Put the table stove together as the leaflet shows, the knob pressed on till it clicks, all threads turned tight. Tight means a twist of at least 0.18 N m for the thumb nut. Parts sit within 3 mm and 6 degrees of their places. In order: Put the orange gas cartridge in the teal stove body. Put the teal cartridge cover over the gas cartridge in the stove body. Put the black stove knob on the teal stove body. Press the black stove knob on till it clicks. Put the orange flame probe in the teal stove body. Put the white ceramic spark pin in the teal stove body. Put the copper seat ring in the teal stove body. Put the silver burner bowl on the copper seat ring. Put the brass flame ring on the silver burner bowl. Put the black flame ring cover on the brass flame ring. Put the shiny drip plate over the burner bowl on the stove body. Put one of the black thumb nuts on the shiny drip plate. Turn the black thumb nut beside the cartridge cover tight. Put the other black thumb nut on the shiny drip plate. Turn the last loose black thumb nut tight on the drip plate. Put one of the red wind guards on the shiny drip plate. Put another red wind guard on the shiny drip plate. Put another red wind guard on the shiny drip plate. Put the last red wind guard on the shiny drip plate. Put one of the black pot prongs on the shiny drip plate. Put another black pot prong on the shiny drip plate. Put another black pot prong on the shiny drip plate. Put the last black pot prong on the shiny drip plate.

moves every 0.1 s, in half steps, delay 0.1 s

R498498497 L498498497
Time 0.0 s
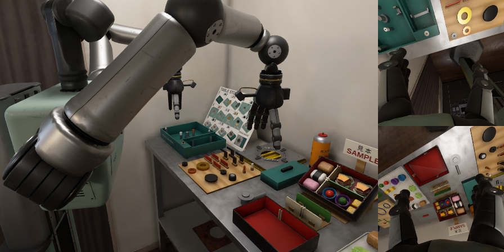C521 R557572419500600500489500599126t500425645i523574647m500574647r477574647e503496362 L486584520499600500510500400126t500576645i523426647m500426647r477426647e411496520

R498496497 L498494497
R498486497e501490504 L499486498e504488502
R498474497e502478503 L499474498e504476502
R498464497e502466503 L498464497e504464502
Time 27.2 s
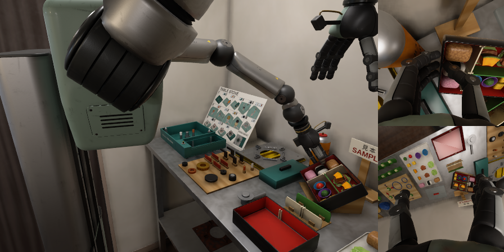C521 R589527389500600500481500598126t500425645i523574647m500574647r477574647e537447331 L630623467554584493490498400003t500512645i523491647m500491647r477491647e531519491

Lt500496498i500502499m500502499r500502499
Lt500486493i500506496m500506496r500507496
Lt500478487i500510494m500511494r500511494
Lt500476486i500512494m500512494r500513494
Lm500512495r500513494
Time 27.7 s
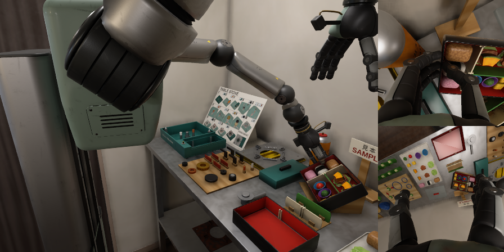C521 R589527389500600500481500598126t500425645i523574647m500574647r477574647e537447331 L630623467554584493490499401000t500509644i523494646m500493646r477493646e531519491

hold
hold
Lm500512494
hold
L494496499
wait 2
L496494498
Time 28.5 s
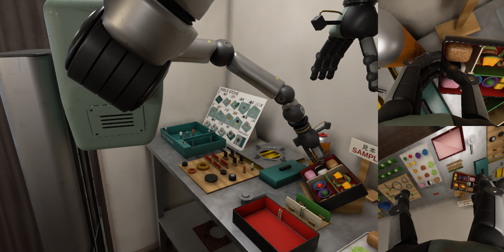C521 R589527389500600500481500598126t500425645i523574647m500574647r477574647e537447331 L630623467554584494490499400000t500509644i523494646m500493646r477493646e530519491

hold
L498494497499498498500
L493496493499492498500
L487496487500486500500
L484494482500482500500
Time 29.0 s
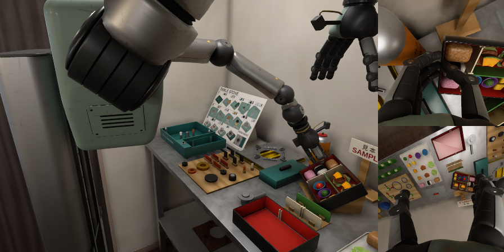C521 R589527390500600500481500598126t500425645i523574647m500574647r477574647e537447331 L629623467554584496494498400000t500509644i523494646m500493646r477493646e530519491

L483494480500482500500
L481496479499480498500
L484496479499480498500m500513494r500515493
L484496479500480500500
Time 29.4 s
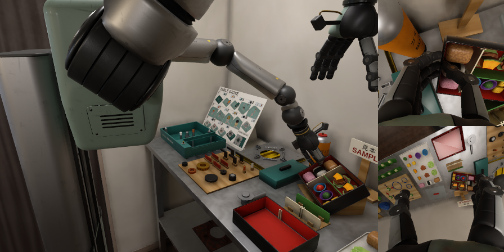C521 R589527389500600500481500598126t500425645i523574647m500574647r477574647e537447331 L626623464555584502506499400000t500509644i523494645m500493646r477492647e531519491

L484496479500480500500i500509496
L484496479499480498500
L483496480499480498500
L483496480499480498500r500517492
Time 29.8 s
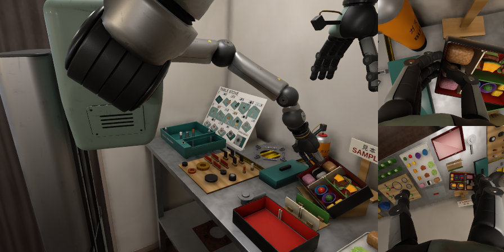C521 R589527389500600500481500598126t500425645i523574647m500574647r477574647e537447331 L623623461553584510521499402000t500509644i523495645m500493646r477491647e532519488

L485496481499480498500
L485496481499480498500
L484496479499480498500
L485496481499480498500
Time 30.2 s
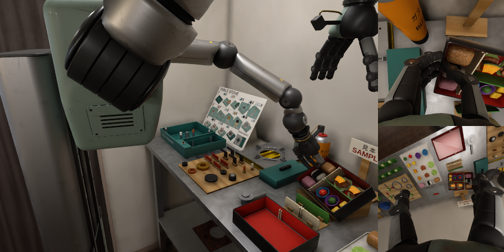C521 R589527389500600500481500598126t500425645i523574647m500574647r477574647e537447331 L620623458551584519536499407000t500509644i523496645m500493646r477490647e534521484

L486496483499482498500t500478488i500507497r500519491
L491496489499488498500
hold
hold
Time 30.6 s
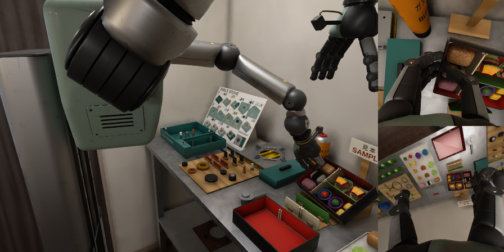C521 R589527389500600500481500598126t500425645i523574647m500574647r477574647e537447331 L618623455549584523544499410000t500509644i523496645m500493646r477490647e535522481

hold
Lt500483492i500505498m500510496r500515494
Lt500494497i500502499m500503498r500505498
Lt500501500i500499500m500499500r500499500
hold
L497496499t500501500i500499500
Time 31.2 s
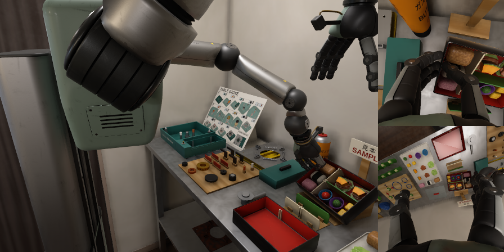C521 R589527389500600500481500598126t500425645i523574647m500574647r477574647e537447331 L618623455550584523545498411002t500511644i523494646m500491647r477488647e535522481

Lm500499500r500500499
Lt500503500i500497500m500497500r500498500
L497498499t500508500i500491500m500492500r500494499
Lt500513500i500487500m500489500r500490499
Lt500518500i500485501m500488500r500489500
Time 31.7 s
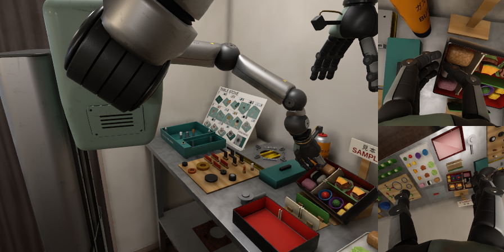C521 R589527389500600500481500598126t500425645i523574647m500574647r477574647e537447331 L618623455550584524545498411012t500515644i523487646m500485646r477483646e535522482

Lt500523500i500485501m500488500r500489500
Lt500525499i500486500m500488500r500489500
Lt500525499i500487500m500488500r500489500
Lt500524498i500488500m500488500r500489500
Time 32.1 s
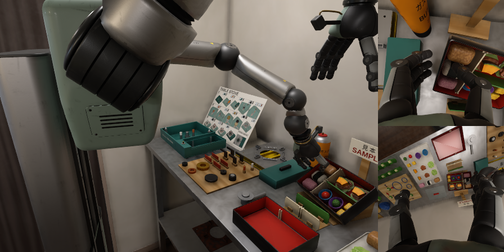C521 R589527389500600500481500598126t500425645i523574647m500574647r477574647e537447331 L618623455550584523545498411044t500535644i523473646m500473647r477471647e535522482

Lt500522498i500488500m500488500r500488500
Lt500521497i500488500m500488500r500488500
Lt500517498i500489500m500489500r500490500
Lt500498502
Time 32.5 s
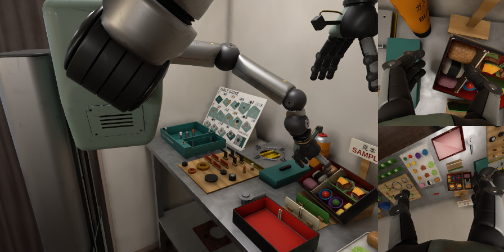C521 R589527389500600500481500598126t500425645i523574647m500574647r477574647e537447331 L618623455550584523545498411086t500561641i523457647m500457647r477457647e535522482

Lt500489504
Lt500486504r500498500
Lt500490502
hold
